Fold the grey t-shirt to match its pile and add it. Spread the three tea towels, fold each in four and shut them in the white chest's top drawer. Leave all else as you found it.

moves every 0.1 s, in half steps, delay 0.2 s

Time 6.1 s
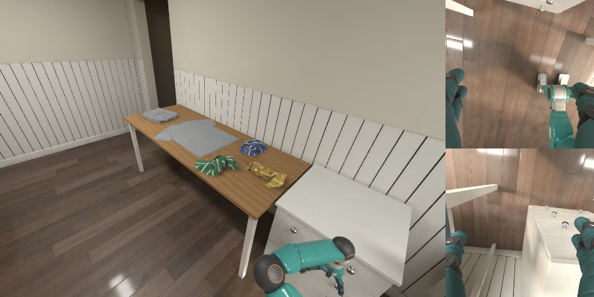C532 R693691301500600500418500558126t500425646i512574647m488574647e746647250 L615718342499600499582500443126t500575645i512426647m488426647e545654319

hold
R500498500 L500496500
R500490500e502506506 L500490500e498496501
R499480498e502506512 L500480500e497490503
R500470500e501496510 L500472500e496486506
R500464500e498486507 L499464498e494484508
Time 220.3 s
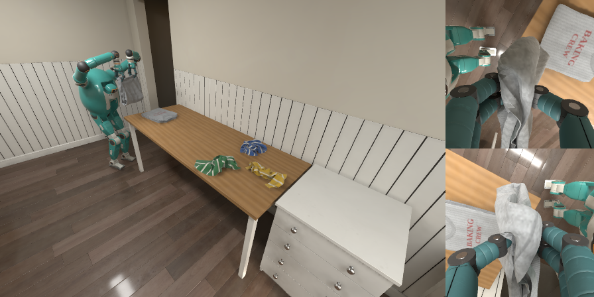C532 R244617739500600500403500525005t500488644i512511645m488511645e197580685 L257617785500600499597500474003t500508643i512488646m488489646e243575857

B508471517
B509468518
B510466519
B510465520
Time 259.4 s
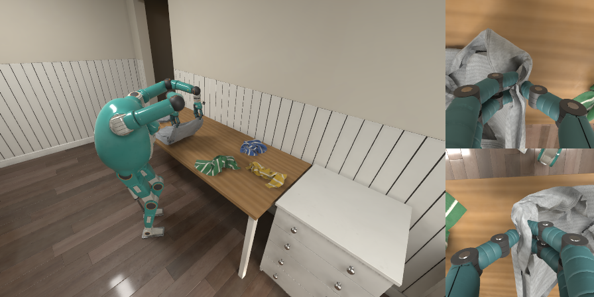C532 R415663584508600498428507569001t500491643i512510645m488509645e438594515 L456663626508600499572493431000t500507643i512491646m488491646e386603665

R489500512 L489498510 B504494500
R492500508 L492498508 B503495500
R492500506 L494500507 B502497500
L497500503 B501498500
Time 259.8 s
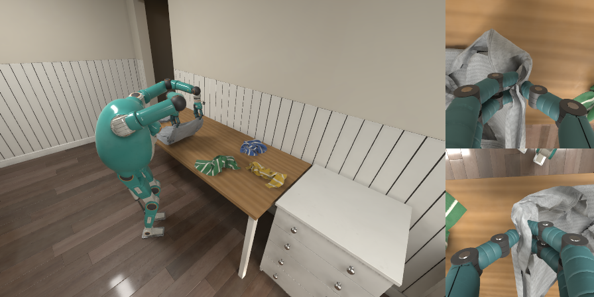C532 R415663584507600498428507569001t500491643i512510645m488509645e440594516 L456663626508600499572493431000t500507643i512491646m488491646e386602664

hold
hold
R500500500 L500500500
hold
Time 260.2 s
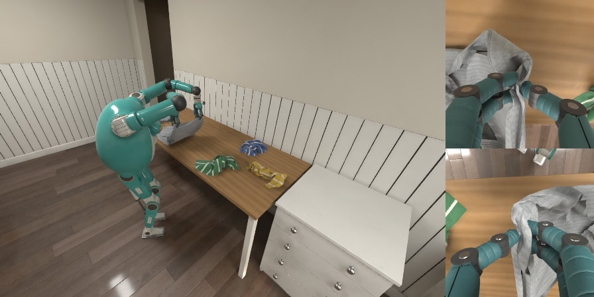C532 R415663584507600498428507569001t500491643i512510645m488509645e440594516 L456663626508600499572493431000t500507643i512491646m488491646e386602664

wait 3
R503508495 L505506495
R509516490 L511516488
R517522484 L515524483500500502500
R519526480500500502500 L519528480
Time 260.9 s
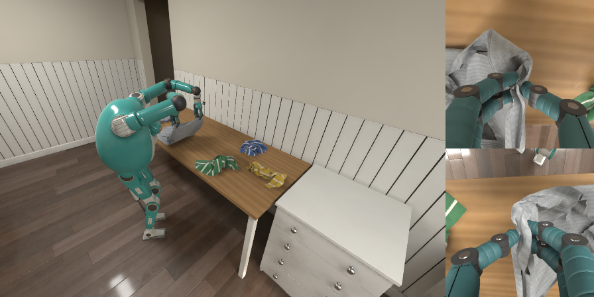C532 R416665583507600498428507569001t500491643i512510645m488509645e441595515 L456664626508600499572493431000t500507643i512491646m488491646e387603663

R520532478 L522532479
R520534476 L522534477501500502500
R520536476501500502500 L522534477
R522536477 L523536475500502502500
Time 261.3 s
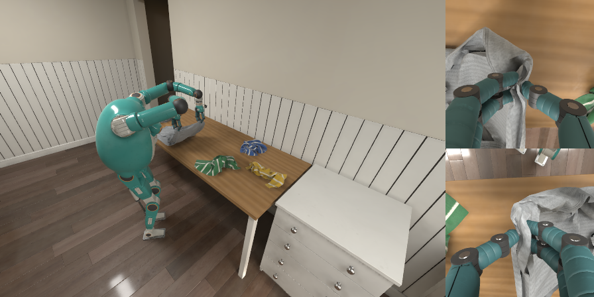C532 R419670579507600498428506569001t500491643i512510645m488509645e444598512 L460670622507600498572494431000t500507643i512491646m488491646e391606661

R523536475 L522536477
R522536477500502502500 L522536477
R520536478 L522536477501500502500
R520538476500500502500 L522538477
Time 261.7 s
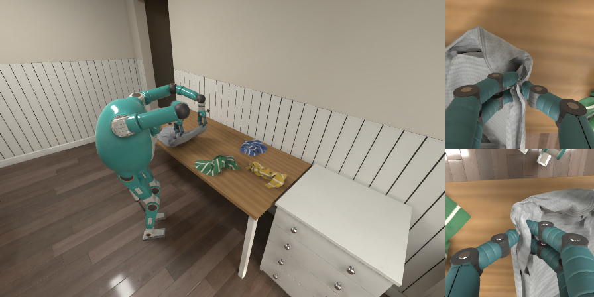C532 R424678574505600499428505569001t500491643i512510645m488509645e447603506 L465677617505600498572495430000t500507643i512491646m488491646e398610656

R522536477501500502500e508516475 L522538479501500502500
R522538479501500502500 L522538479
R522538479501500502500 L522538479500500502500
R520538478501500504500 L522538479
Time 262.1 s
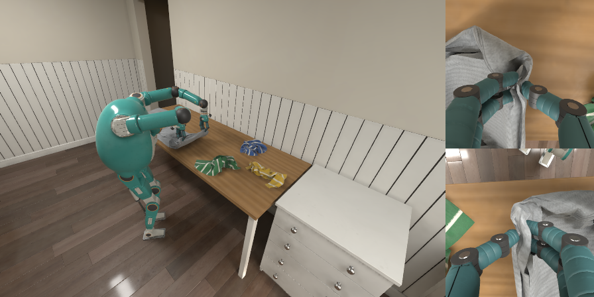C532 R429687569503600499428503570001t500491643i512510645m488509645e449609499 L470687611503600499572498430000t500507643i512491646m488491646e405616649

R522538479 L522538479501500502500
R522538477500500502500 L520538478501500502500
R520538476500500502500 L520538478
R520536476 L522536479500500500500
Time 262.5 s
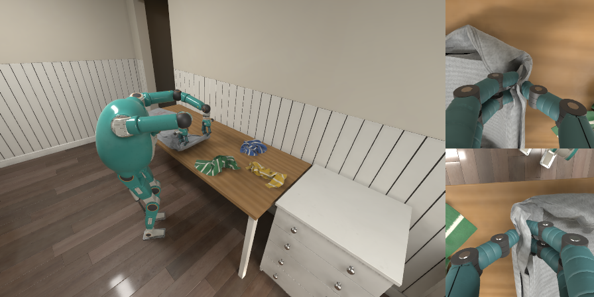C532 R434695564501600500428501570001t500491643i512510645m488509645e451614494 L475695607501600500572499430000t500507643i512491646m488491646e411622642

R522536477 L524536477
R522536477 L522536477
R520532478 L519532480
R517526482 L518526484
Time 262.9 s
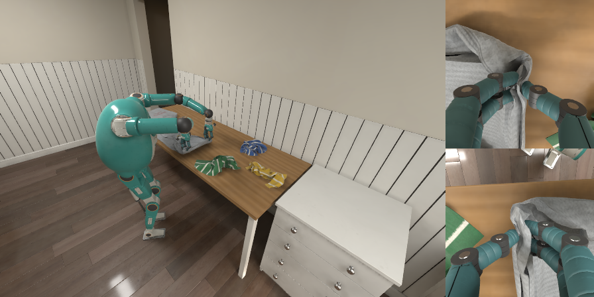C532 R438703559500600500428500570001t500491643i512510645m488509645e452619489 L479703602500600500572500430000t500507643i512491646m488491646e415627634

R514522487 L514520487
R511516490 L511516490
R506508493 L506508493
hold
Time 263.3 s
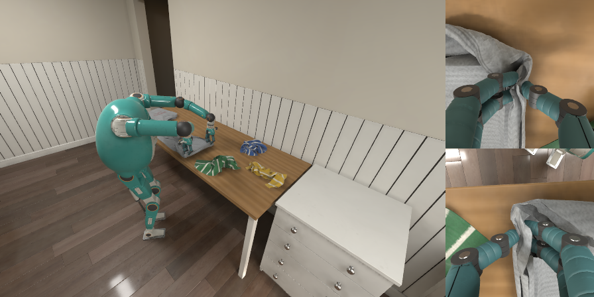C532 R442708556500600500428500570001t500491643i512510645m488509645e452622487 L483708598500600500572499430000t500507643i512491646m488491646e416630629

L500500500
hold
hold
E502500
E516502
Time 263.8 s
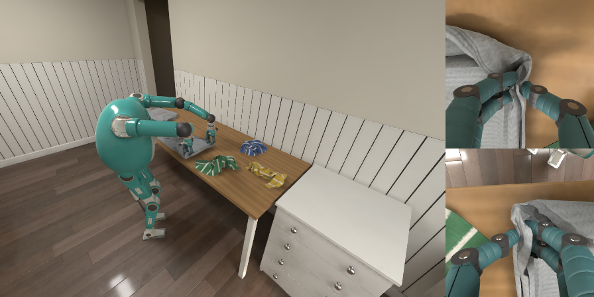C532 R442709555500600500428500570001t500491643i512510645m488509645e452622486 L483709598501600500572499430000t500507643i512491646m488491646e417631628

E544506
L500500500499500502500 E579510
E608514
E623516
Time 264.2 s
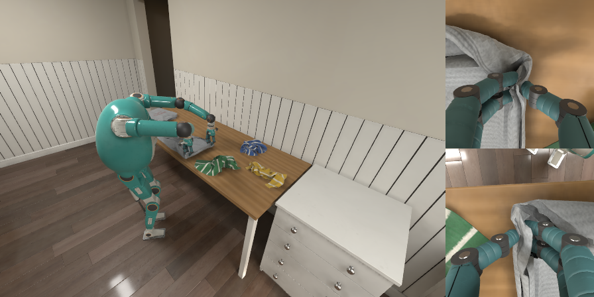C532 R442709555500600500428500570001t500491643i512510645m488509645e452622486 L483709598500600500572500430000t500507643i512491646m488491646e417631627

E621516
E602514
E568509
hold
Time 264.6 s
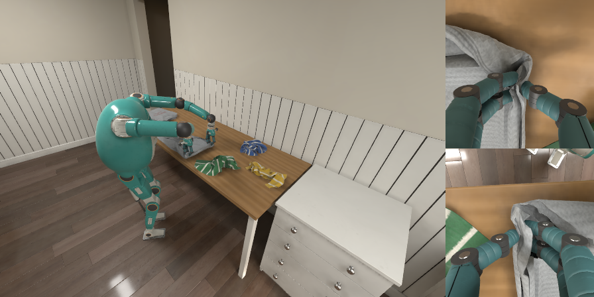C532 R442709555500600500428500570001t500491643i512510645m488509645e452622486 L483709598500600500572500430000t500507643i512491646m488491646e417631627

hold
hold
hold
hold
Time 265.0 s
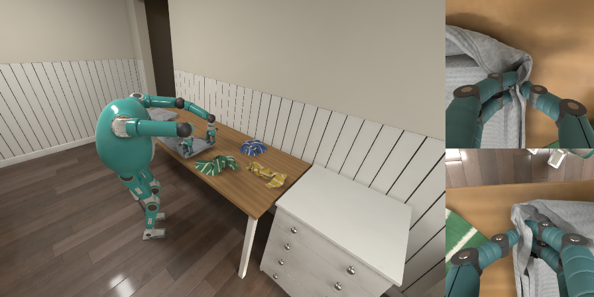C532 R442709555500600500428500570001t500491643i512510645m488509645e452622486 L483709598500600500572500430000t500507643i512491646m488491646e417631627

hold
Rt500516492
Lt500488494i500511495m500511495
R500502500i500487495m500488495 L502500499t500490495i500509496m500510496
R502502499t500513494i500489496m500490496 L502502499t500492497i500508497m500508497
Rt500504499i500496499m500497499 L503502498t500498499i500503499m500503499
R503502498t500495501i500503500m500504500 L503502498t500507501i500495500m500496500
Rt500494502i500503501m500504501 Lt500505502i500497501m500498501
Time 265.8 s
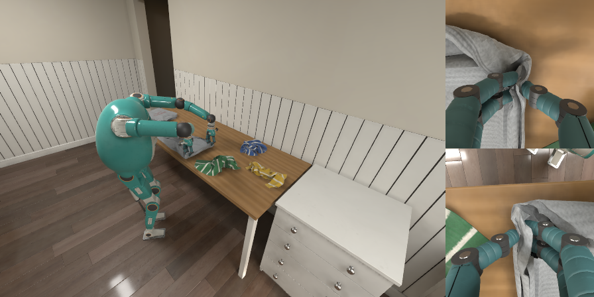C532 R443709555500600500428500570002t500491644i512510646m488509645e452622486 L484710597500600500572500430000t500508644i512491646m488491646e417632626

R502502496t500489501i500508500m500509501 L502502499t500512502i500490501m500491501
Rt500495501i500503501m500504501 L503502498t500505501i500497501m500496501
R501502497t500493500i500507500m500507500 L502504496t500508500i500492500m500492500
R502502499t500498500i500502500m500502500 Lt500500499i500499500m500499500
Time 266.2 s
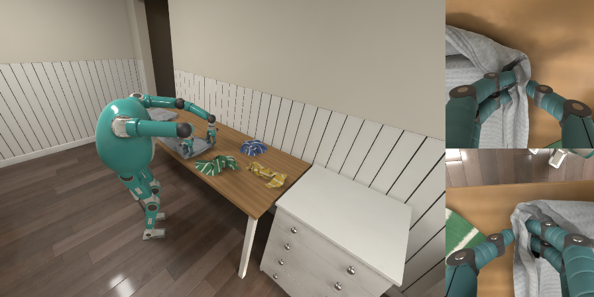C532 R443710555500600500428500570017t500482645i512516646m488516646e452623485 L484710597500600500572500430016t500518646i512484647m488484647e418632625

R503502498t500494500i500507500m500507500 L502502499t500506500i500493500m500493500
R503500498t500498500i500502500m500502500 L503502498t500501500i500499500m500499500
R503500498t500493500i500507500m500507500 L502502496t500508500i500492500m500492500
R501502497t500498500i500502500m500502500 L501502497t500501500i500499500m500499500
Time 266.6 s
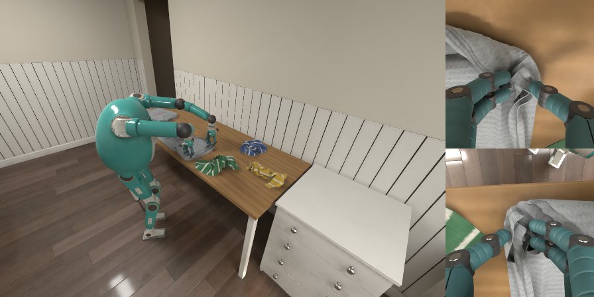C532 R444710554500600500428500570027t500477646i512521647m488521646e452623485 L485710596500600500572500430025t500522646i512479647m488479647e418633624

R501502497t500493500i500508500m500508500 L502502499t500508500i500492500m500492500
R503502498t500499500i500502500m500502500 L503502498t500501500i500499500m500499500
Rt500493500i500507500m500507500e500494500 L503502498t500508500i500492500m500492500
R502502499t500498500i500502500m500501500 Lt500501500i500499500m500499500
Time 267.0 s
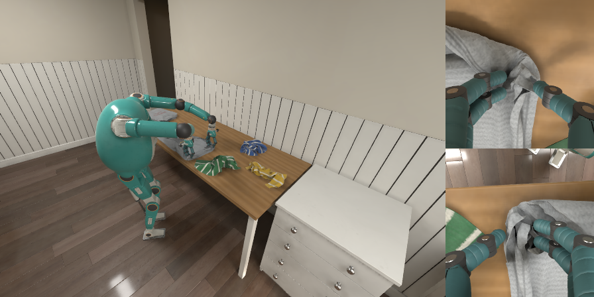C532 R444710554500600500428500570038t500472646i512527647m488527647e452623484 L485711596500600500572500430036t500527646i512474647m488474647e418633623

R501500497t500494500i500506500m500506500 L501502497t500506500i500494500m500494500
Ri500504500m500504500
Rt500497500
hold
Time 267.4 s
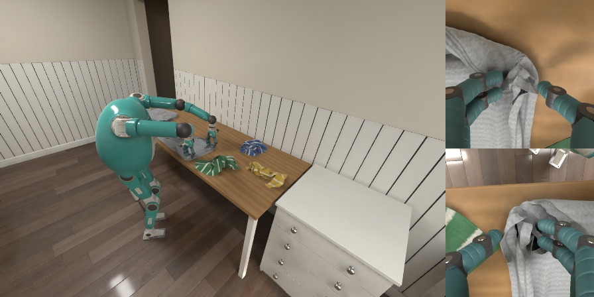C532 R444711553500600500428500570046t500468646i512531647m488531647e452622484 L485711596500600500572500430044t500532646i512470647m488470647e418633623

hold
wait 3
R503486498 L503484498
R507470496 L506468494
R508456493 L508454493
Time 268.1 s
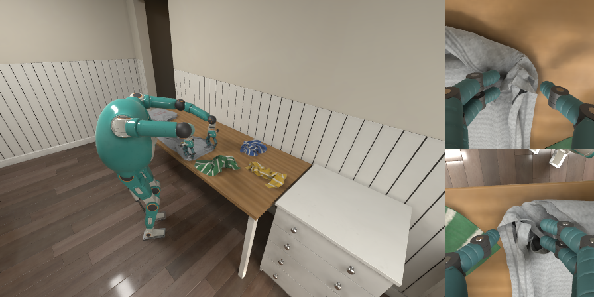C532 R445710553500600500428500570050t500466646i512533647m488533647e452622484 L486710595500600500572500430049t500534646i512468647m488468647e418633623

R505452492 L505448492
R503448498 L501442497
R503448501 L494440506
R500450504 L486440515
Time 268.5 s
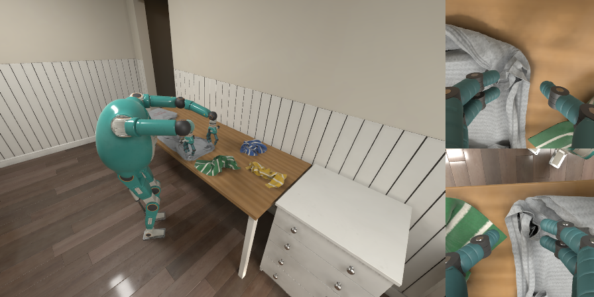C532 R446699552501600500428500570050t500466646i512533647m488533647e451616481 L487699594500600500571500430049t500534646i512468647m488468647e419626623

R500454507e496468500 L477438523
R499456510501500502500e496470505 L467442531
R499458510 L461444535
R499466510 L458454539
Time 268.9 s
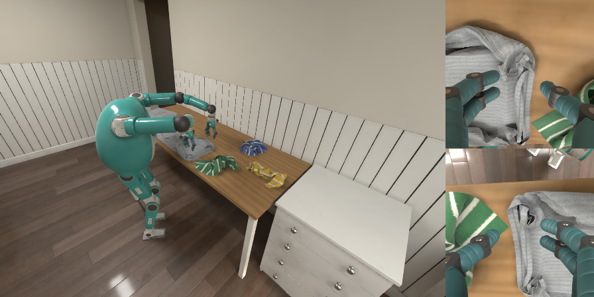C532 R446689553500600500428500570050t500466646i512533647m488533647e451609481 L482686599500600500572500430049t500534646i512468647m488468647e415618632

R501468509 L459458541
R502472508 L458468539
R504478507 L460476538500498500500
R504482507 L461482535e466478541
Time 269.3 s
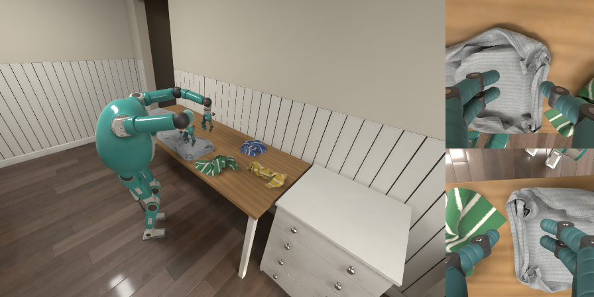C532 R446682555500600500428500570050t500466646i512533647m488533647e450606482 L473677607500600500572500430049t500534646i512468647m488468647e408612645

R507482508 L459484536501500502500
R507482508 L458484535
R506482506 L454488537
R507484508 L453490538
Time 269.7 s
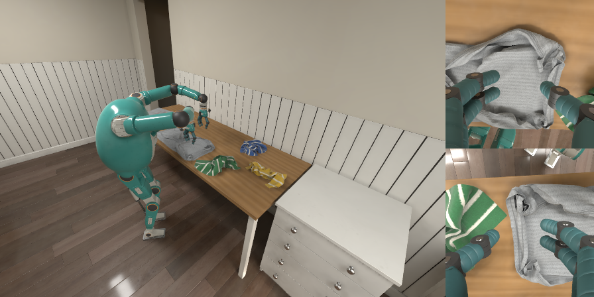C532 R447678556500600500428500570050t500466646i512533647m488533647e450604482 L465674614500600500572500431049t500534646i512468647m488468647e402609651

R507484508 L450488537500500500500
R507486508 L449488535
R510486508 L447488536
R510488508 L444490538
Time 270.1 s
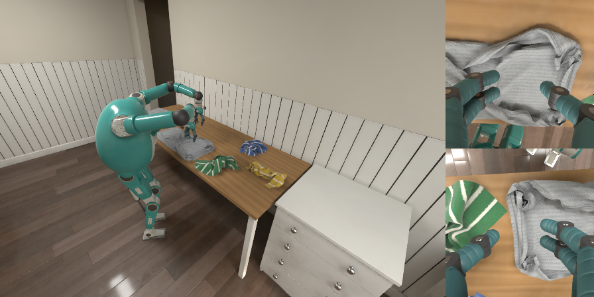C532 R449675558500600500428500570050t500466646i512533647m488533647e450603483 L455671622501600500572500431049t500534646i512468647m488468647e392606660

R508488509 L444492538
R509490511 L442494539
R511492510 L439494539
R511494510 L438496540
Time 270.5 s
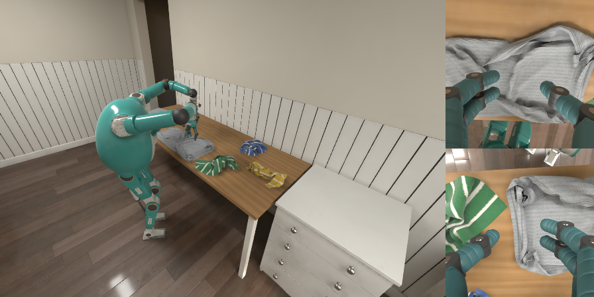C532 R451672560500600500428500570050t500466646i512533647m488533647e449602485 L441669632500600500572500431049t500534646i512468647m488468647e376604670

R511494510 L439496539
R508496509 L443498537
R508498509 L448498534
R507498508 L459500525
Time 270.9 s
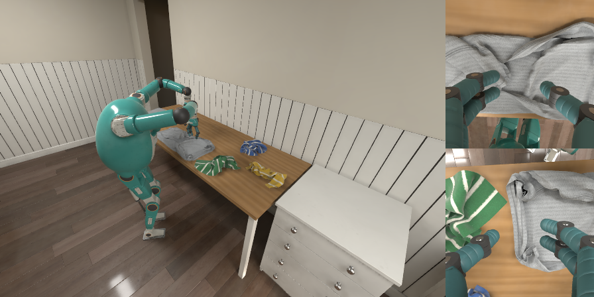C532 R453671562500600500428500570050t500466646i512533647m488533647e449602488 L428668640501600500572500431049t500534646i512468647m488468647e361602675

R506500506 L471500517
R504500502 L485500509
hold
hold
